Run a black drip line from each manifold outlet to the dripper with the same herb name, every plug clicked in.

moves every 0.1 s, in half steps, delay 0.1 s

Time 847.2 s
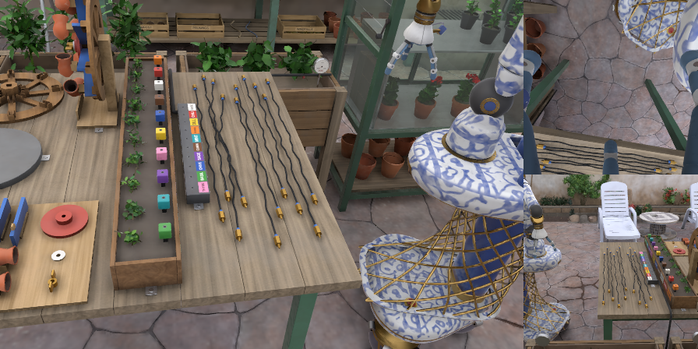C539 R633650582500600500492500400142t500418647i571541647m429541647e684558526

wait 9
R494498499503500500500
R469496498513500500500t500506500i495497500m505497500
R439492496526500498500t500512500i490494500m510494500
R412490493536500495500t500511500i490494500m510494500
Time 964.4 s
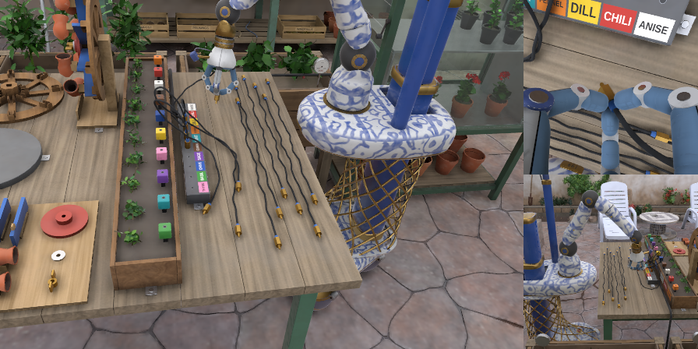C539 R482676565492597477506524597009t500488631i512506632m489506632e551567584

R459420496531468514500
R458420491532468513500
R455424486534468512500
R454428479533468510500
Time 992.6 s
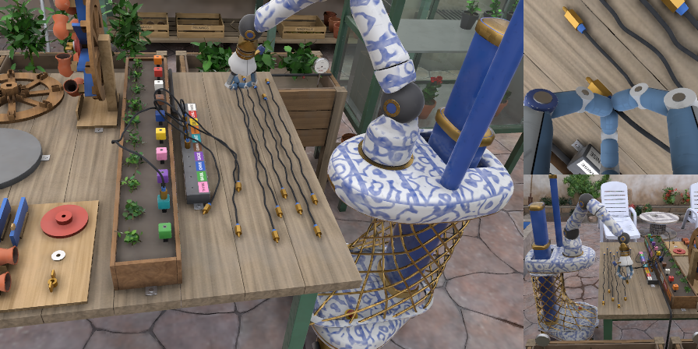C539 R497684592487594530536533413003t500493627i509504632m490504632e567578548

hold
R488486481494520505500t500502500i492497495m508497495
R474470459484542509500t500499502i496499498m504499498
R465458446478556514500t500500504i501502502m499502502
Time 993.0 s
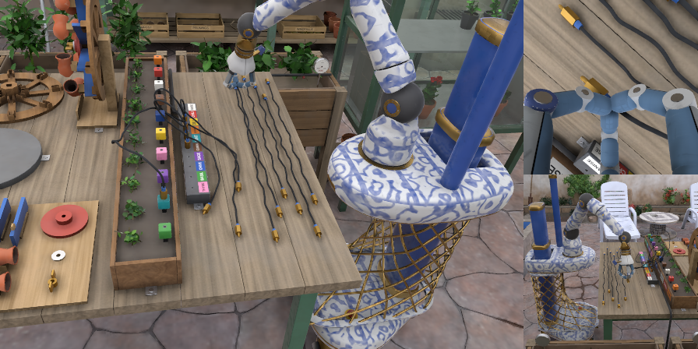C539 R496682589488595528525530408000t500493629i508503631m492503631e567578547

R460456440475564516500
R459458438474568515500t500502503
R455462436474568515500t500504501i501500500
R453472440475566514500t500505500
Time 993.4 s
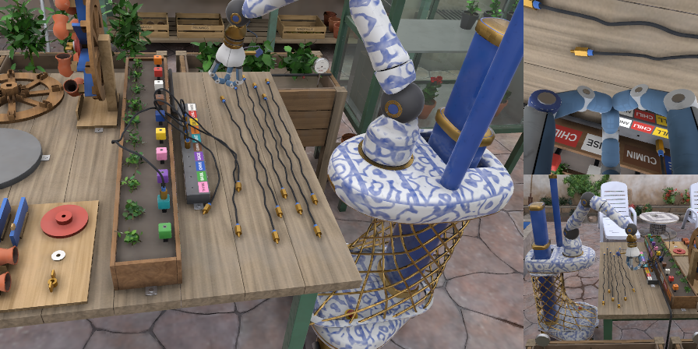C539 R487672575488598516475512404003t500494633i509506633m491505633e565577543

R469488466485540506500t500501499i499499499m501499499
R488498491494512502500t500503497i494496496m506496496
Rt500506495i490494493m510494493
Rt500508495i489493492m511493492
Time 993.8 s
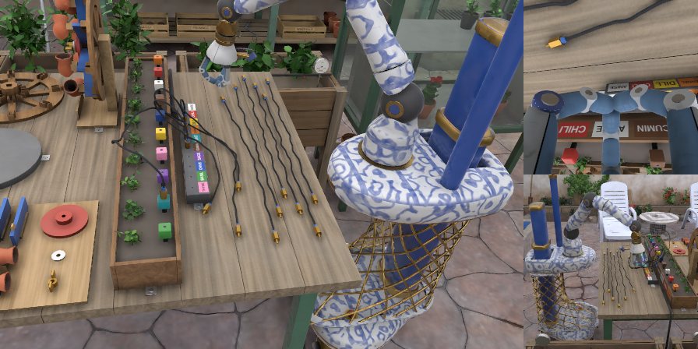C539 R482670568487599510452502412000t500495632i508505632m492505632e562578540

R500500500500500500500t500503498i495496497m505497497
Rt500501500i498498499m502498499
Rm502499498
R500494500t500500499i499499498m501499498
R500480500t500495500i502501499m498501499
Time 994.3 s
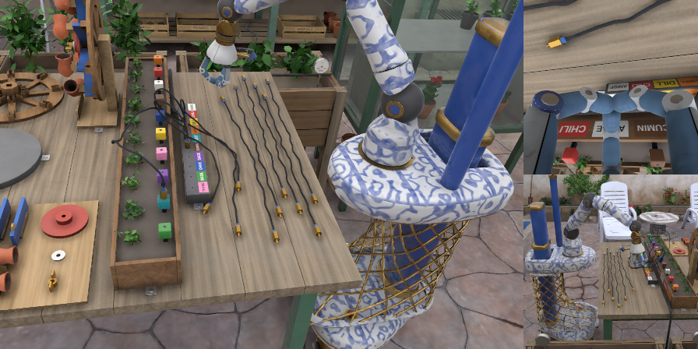C539 R482670568487599509452502412000t500495632i507505633m492505633e562578540

R500466500t500487501i508504500m492504500
R500462500t500484502i510506501m490506501
R500468500t500489500
R500482500i505502500
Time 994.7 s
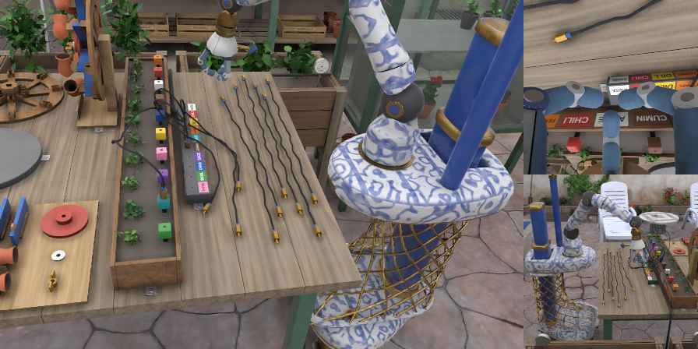C539 R482663568487599510452502412021t500481634i515510633m485510633e564576539

R500494500t500499499m498500500
hold
hold
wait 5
R506518515510484497500
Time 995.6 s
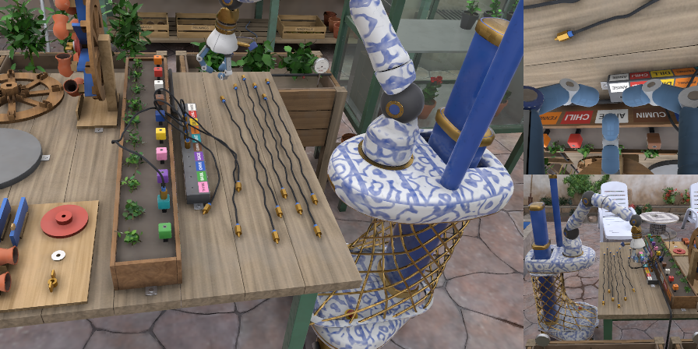C539 R482661568487599509452502412027t500479632i518511633m482510633e564576539

R514538532524468495500
R517552542532458493500
R519558548537452492500
R520562550538448491500
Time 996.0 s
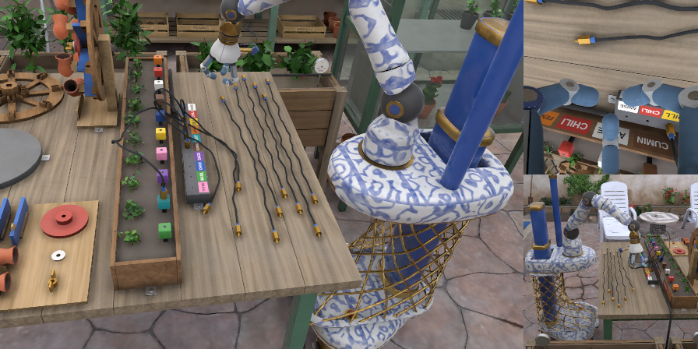C539 R485670576486596524476520405027t500479632i519511633m482510633e564576539

R520564550538448491500
R515568544539450488500
R508570534538454487500
R501564522533460488500
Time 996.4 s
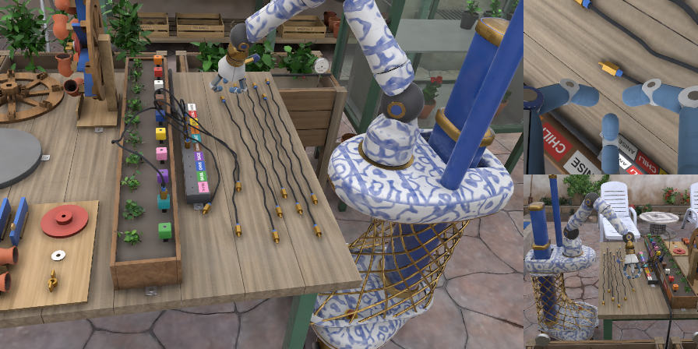C539 R488685587480588544514547413027t500479632i519511633m482510633e560578538

R500550513527470490500
R499528506515484494500
hold
hold
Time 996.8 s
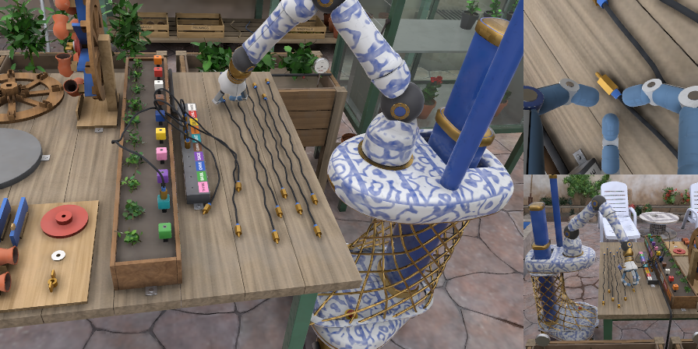C539 R487694590477581553532558425027t500479632i519511633m482510633e551583532

hold
R494502515489506496500
R489504528476510491500
R489512528473508490500
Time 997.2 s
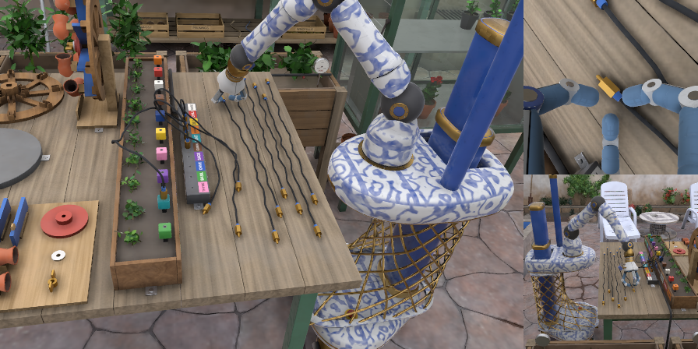C539 R487694592480585550531553421027t500479632i519511633m482510633e552584535

R486518515480502493500
R474512499489492496500
R467504490498484501500
R484498485512486506500
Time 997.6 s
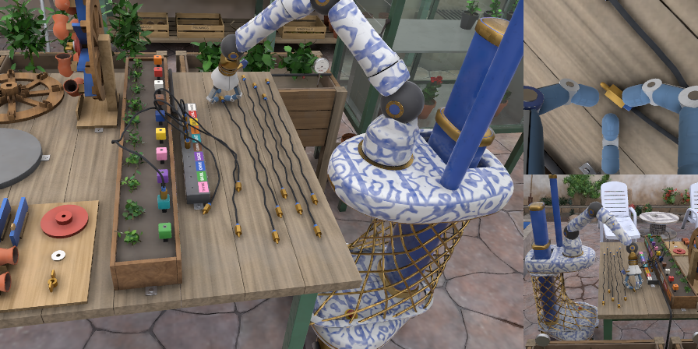C539 R482697594484591538535541416027t500479632i519511633m482510633e553590548

R508494484523494510500
R515492484526498511500
R515492486522500509500
R507496492512500506500
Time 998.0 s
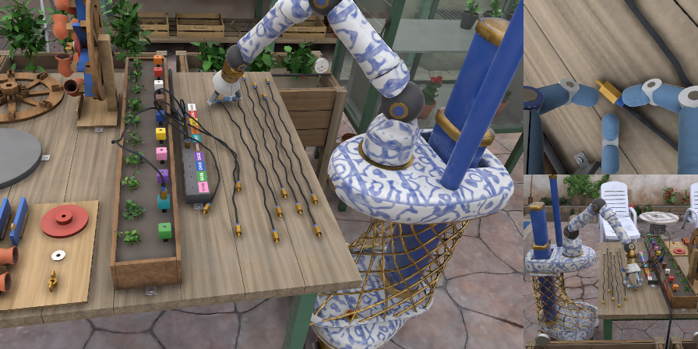C539 R483696591476583551536556425027t500479632i519511633m482510633e550586537

R503498498
hold
hold
R495506506500498500500
